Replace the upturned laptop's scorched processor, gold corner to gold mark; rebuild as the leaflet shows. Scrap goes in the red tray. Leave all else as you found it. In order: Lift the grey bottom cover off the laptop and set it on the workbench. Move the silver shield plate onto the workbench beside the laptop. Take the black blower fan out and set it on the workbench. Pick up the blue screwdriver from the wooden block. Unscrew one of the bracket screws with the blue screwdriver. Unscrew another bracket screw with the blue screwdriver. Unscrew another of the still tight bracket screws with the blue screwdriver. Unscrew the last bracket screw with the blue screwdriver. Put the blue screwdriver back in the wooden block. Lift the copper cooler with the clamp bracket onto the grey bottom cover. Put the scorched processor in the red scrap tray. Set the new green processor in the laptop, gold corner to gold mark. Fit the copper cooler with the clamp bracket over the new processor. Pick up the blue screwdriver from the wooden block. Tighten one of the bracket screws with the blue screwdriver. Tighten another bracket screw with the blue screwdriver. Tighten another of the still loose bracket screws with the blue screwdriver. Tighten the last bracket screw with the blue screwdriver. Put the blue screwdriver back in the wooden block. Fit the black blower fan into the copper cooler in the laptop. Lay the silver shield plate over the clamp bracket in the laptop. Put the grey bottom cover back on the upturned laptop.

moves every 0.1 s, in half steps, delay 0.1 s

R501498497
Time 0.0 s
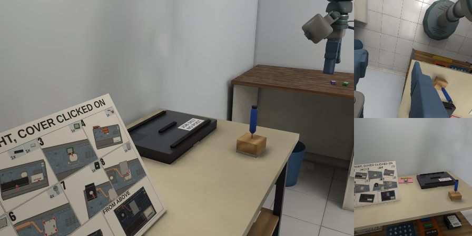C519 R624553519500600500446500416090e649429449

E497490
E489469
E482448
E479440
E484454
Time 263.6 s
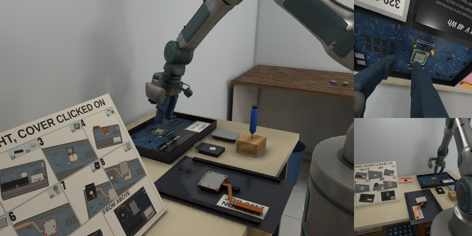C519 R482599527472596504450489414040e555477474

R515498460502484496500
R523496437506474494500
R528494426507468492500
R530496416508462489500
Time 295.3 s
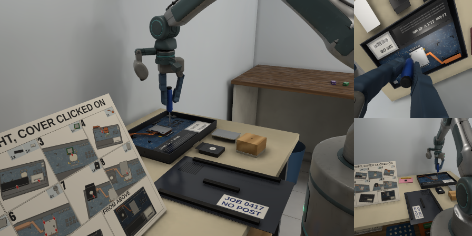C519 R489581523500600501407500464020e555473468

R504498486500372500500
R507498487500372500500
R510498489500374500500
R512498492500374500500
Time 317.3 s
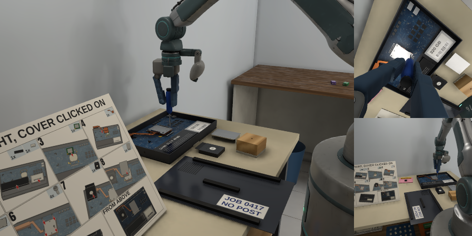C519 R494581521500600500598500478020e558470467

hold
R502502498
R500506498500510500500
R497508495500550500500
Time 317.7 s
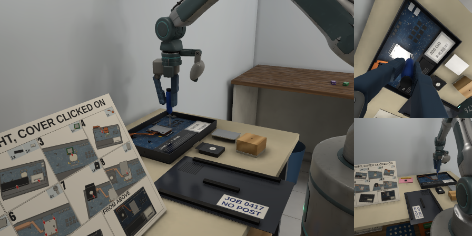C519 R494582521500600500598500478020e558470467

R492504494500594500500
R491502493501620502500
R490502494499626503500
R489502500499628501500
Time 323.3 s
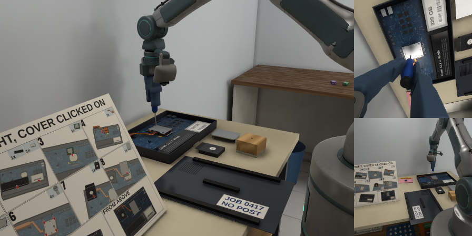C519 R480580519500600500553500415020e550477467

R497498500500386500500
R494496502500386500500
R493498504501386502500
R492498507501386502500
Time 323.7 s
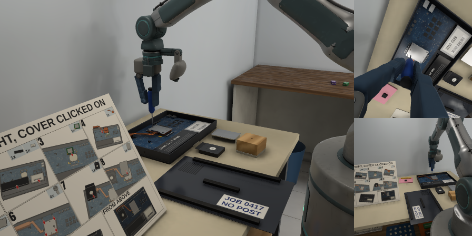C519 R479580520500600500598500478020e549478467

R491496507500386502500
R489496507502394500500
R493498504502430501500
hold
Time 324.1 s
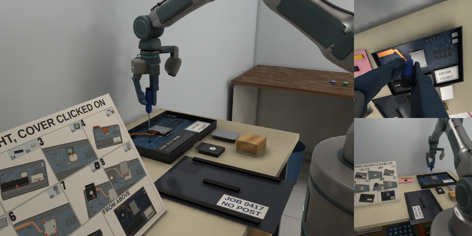C519 R476580521500600500586500551020e548480468

hold
R504496498500500500500
R501496498500498500500
R501496498
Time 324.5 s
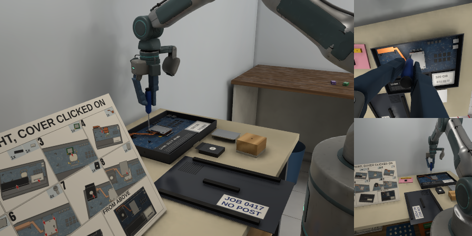C519 R476580521500600500583500556020e548481468

hold
hold
R501500498500502500500
R501504498500504500500
R501508498
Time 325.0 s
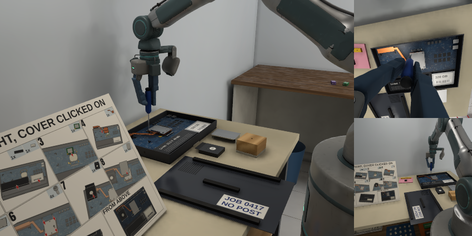C519 R476580521500600500583500556020e548481468

R501506496500526500500
R501504491500570500500
R500504488500608500500
R496502488500622500500
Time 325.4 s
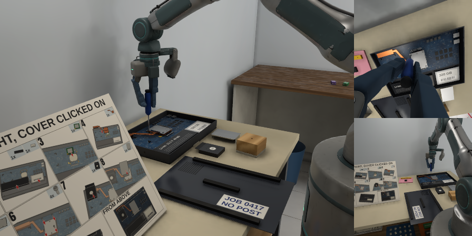C519 R476582521500600500593500537020e547481468

R494502489500624500500
R492502490498624500500
R492502492499624502500
R490502494498624501500
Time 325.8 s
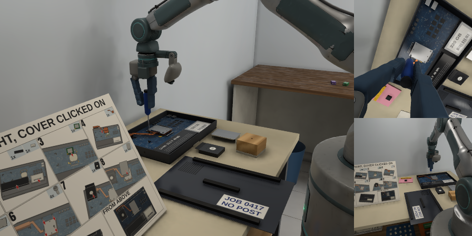C519 R475582519500600500589500454020e547481467

R489502496500622500500
R487502500500622500500
R490502502499624502500
R491502504500624502500
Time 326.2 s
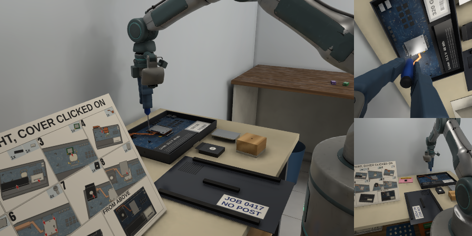C519 R473582518501600500524500403020e545483467

R492502508500624502500
R494502509500624502500
R498502510501624502500
R500502510501624502500
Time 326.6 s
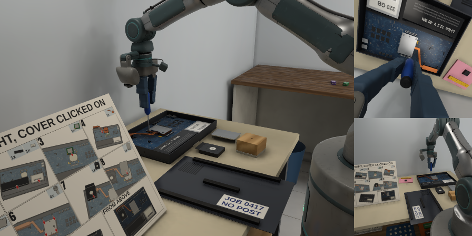C519 R471582520501600499443500418020e544485468

R502502510501624501500
R503502511502624501500
R505502510502624501500
R507502509500624500500
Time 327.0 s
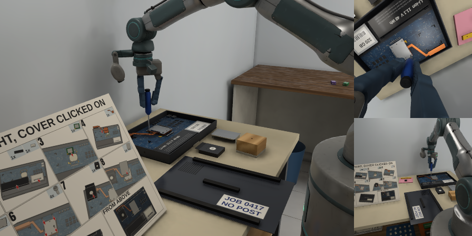C519 R471582522500600499401500490020e544486470

R511502507502624500500
R512502504502624499500
R513502502502624499500
R513502499501624499500
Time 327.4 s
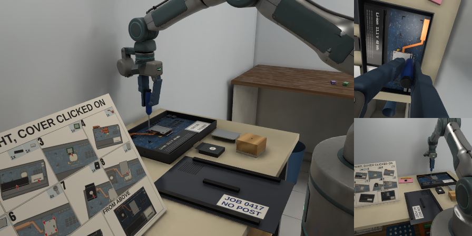C519 R473582524500600500427500568020e545486470

R512502496501624498500
R511502494500624500500
R509502494500598500500
R506502496500554500500
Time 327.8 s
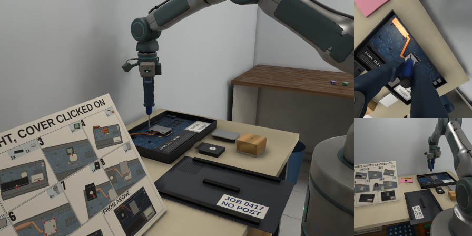C519 R475582523500600500504500600020e546484470

hold
hold
hold
R501494498
R501486498
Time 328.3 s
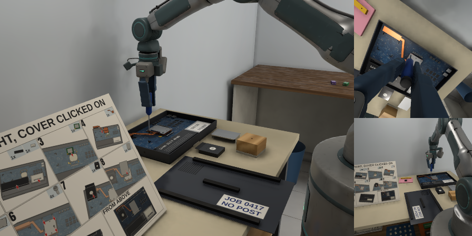C519 R475582523500600500527500596020e547483470

hold
hold
R504496499
hold
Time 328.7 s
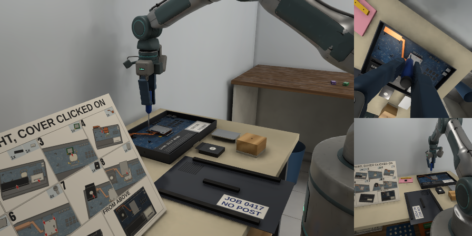C519 R475581523500600500527500596020e547482469

hold
hold
R496498501500450500500
R492500502500402500500
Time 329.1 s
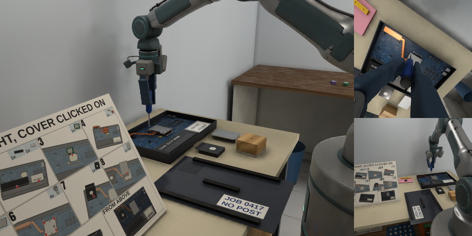C519 R475580523500600500526500597020e547482469

R490500502500376502500
R490498500500374502500
R490496497501374502500
R491496495502374501500
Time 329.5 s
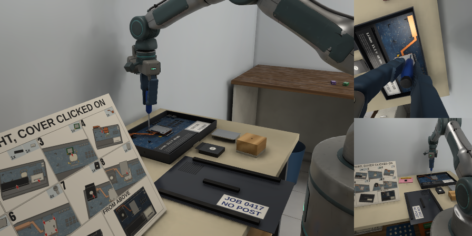C519 R473581524500600500444500583020e546484470

R491496492500374500500
R493496490498374501500
R493498490498374501500
R495498489500374502500
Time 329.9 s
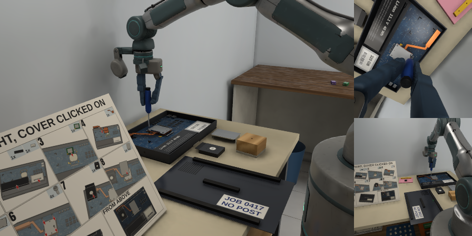C519 R471581523500600500401500511020e545486469

R498498486500372502500
R502496484500372500500
R506496487500374500500
R507496488500374500500
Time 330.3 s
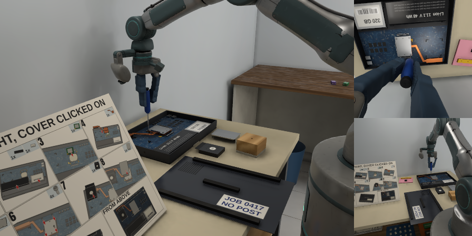C519 R471581520500600500429500430020e545485468

R510498490500374500500
R513498489500372500500
R513496493500372500500
R514496496500374500500
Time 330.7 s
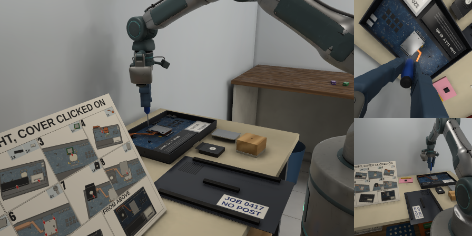C519 R472581518500600500509500400020e545483467

R514498501500374500500
R514498502500374500500
R513498502500372500500
R511500504500382500500
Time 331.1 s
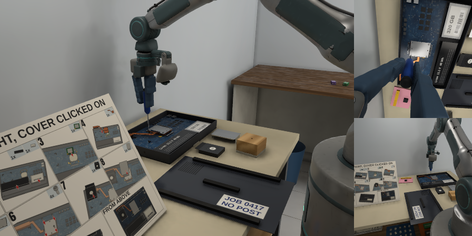C519 R475581519500600500582500443020e547481467

R506504503501424502500
R502506501501478502500
R499504494500546500500
R494504491500596500500
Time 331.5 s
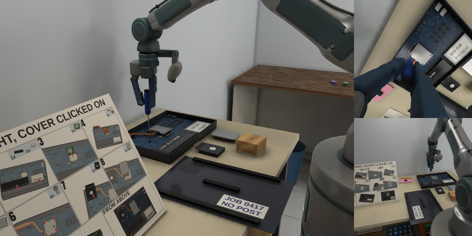C519 R476582519500600500598500481020e547481468

R490504493500622500500
R488502495500626500500
R487502497498628501500
R490502500500628503500
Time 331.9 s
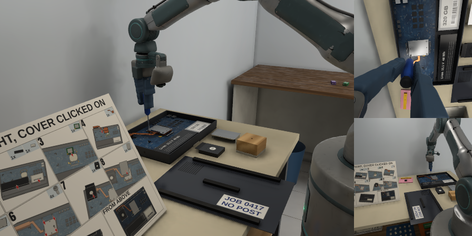C519 R474582518501600500553500415020e546482467

R490502502501628503500
R491502504500626502500
R492502508500626502500
R494502510500628502500
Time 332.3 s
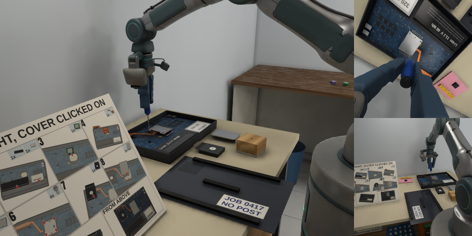C519 R471582519501600500468500405020e545484468

R496502511501628502500
R498502511501628502500
R502502510502628501500
R504502509502628501500
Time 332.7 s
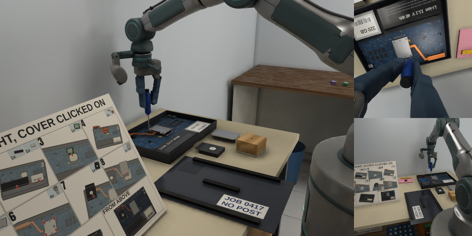C519 R471582521501600500407500464020e544486469

R508502508502628501500
R510502508502628500500
R511502506502628500500
R512502503502628499500
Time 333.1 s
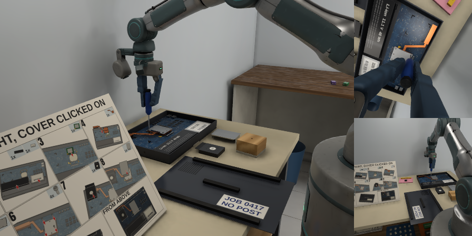C519 R472582523500600500413500549020e545486470

R513502501502628499500
R513502498500628500500
R512502495500628500500
R512500493502620501500
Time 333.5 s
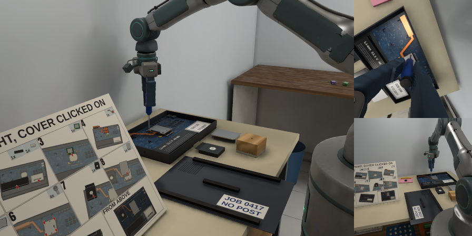C519 R474582524500600500482500598020e546485470

R508494495502578500500
R503486496500534500500
hold
hold
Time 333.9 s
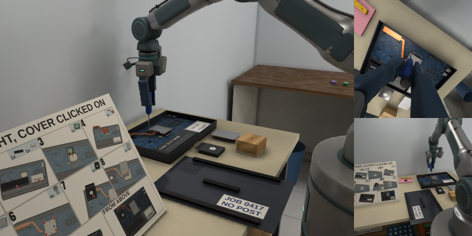C519 R475581523500600500528500596020e547483469

R504496499
hold
R502496499500498500500
hold
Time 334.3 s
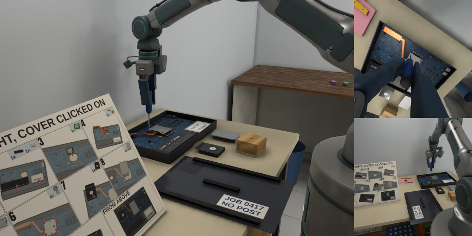C519 R475581523500600500528500596020e547483469

R501498498
R499498498500474500500
R496498501501426502500
R492498502500390502500
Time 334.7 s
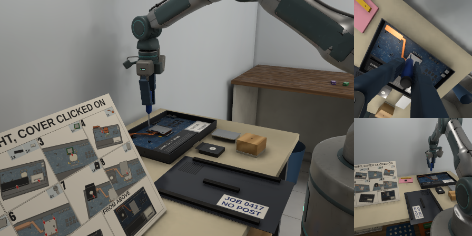C519 R475581523500600500516500599020e547483469

R490498503500376502500
R490498498500374500500
R491498496500374500500
R490496493501374503500
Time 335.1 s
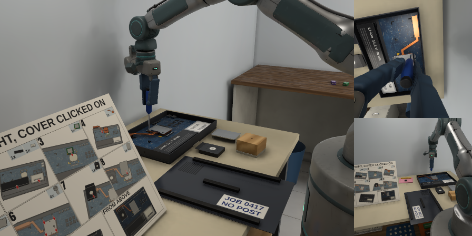C519 R473581523500600500436500577020e546485470

R492496491500374503500
R494496490501374502500
R496498489500372500500
R499498486500372500500
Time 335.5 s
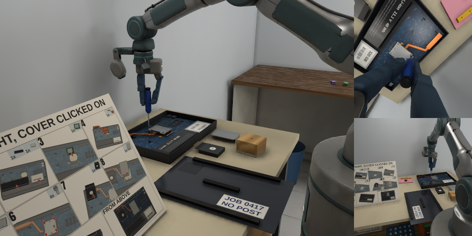C519 R471581522499600500400499500020e545485469

R500498486500374500500
R503496486500374500500
R506496487500374500500
R508496489500372500500
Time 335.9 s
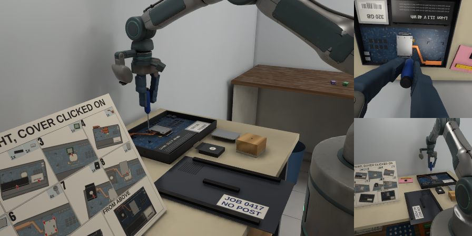C519 R471581520500600500437500422020e545484468

R511496491500374500500
R512496493500374500500
R513498494500374500500
R514498497500372500500
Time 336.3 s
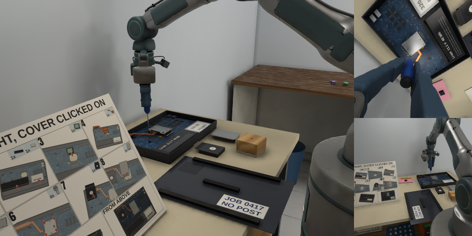C519 R473581518500600500520500402020e546482467

R515498500500372500500
R514498504500374500500
R513498504500374500500
R508500504500400500500
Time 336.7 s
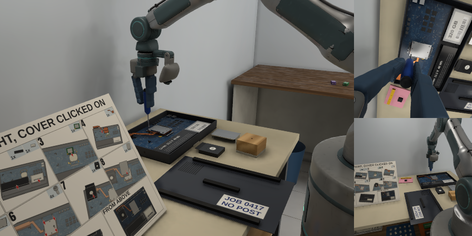C519 R475581519500600500588500453020e547481467

R504506500500448500500
R500508498500514500500
R497504492502574500500
R492502491502612500500
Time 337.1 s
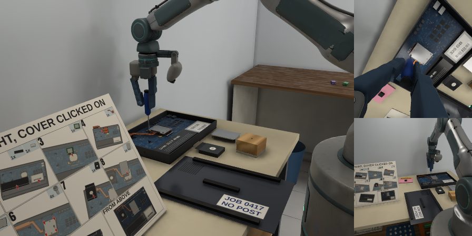C519 R475582519500600500596500473020e547481468

R491502493500624500500
R491502497498626501500
R490502499500628503500
R490502501501628503500
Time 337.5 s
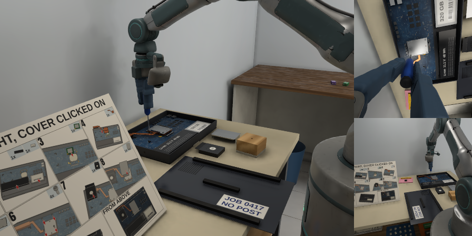C519 R473582518501600500544500410020e546482467

R490502503499628502500
R491502507500628502500
R493502509500628502500
R495502510501628502500
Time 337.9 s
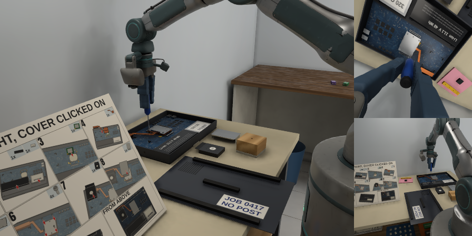C519 R471582519501600500458500409020e545484468

R499502510501628502500
R501502510501628501500
R503502509502628501500
R506502511502628501500
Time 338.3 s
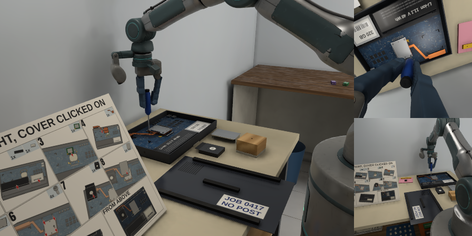C519 R471582521500600500403500474020e544486469

R509502509500628500500
R510502507500630500500
R512502505502630499500
R512502500502628499500
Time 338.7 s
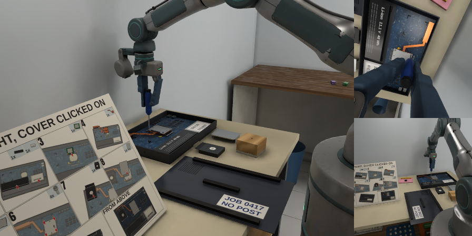C519 R472582523500600499419500558020e545487470

R513502499501628499500
R512502497500628500500
R514502493502628501500
R509498494502602500500
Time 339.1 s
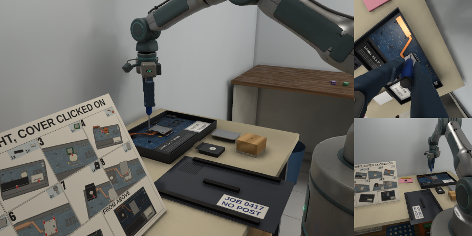C519 R475582523500600500493500600020e546485470

R506490496500556500500
R502486498
hold
R503492497
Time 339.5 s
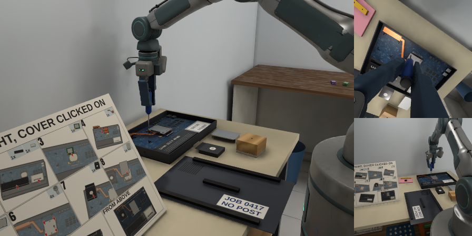C519 R475581523500600500528500596020e547483469

hold
hold
R498498501500450500500
R495500504500400500500
R491500504500374500500
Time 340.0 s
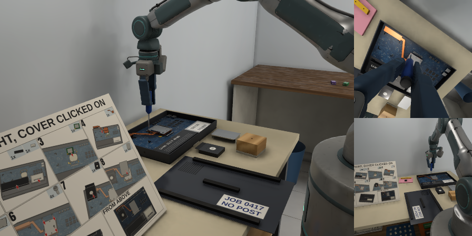C519 R475581523500600500518500598020e547483469

R490498502500374502500
R490496497499374502500
R489496494501374503500
R491496492502374501500
